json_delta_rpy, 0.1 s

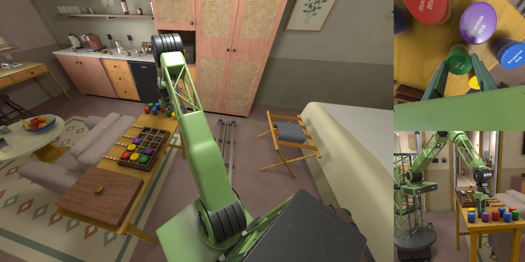R 942 -212 46, 0 0 -100, -8 -100 0, 49. Base. Camera 6 147 754, 58 -42 -70, -59 -81 0

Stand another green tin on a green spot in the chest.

{"arm": {"position": {"x": 0.0, "y": 0.0, "z": 5.4}, "grip": 0.38}}
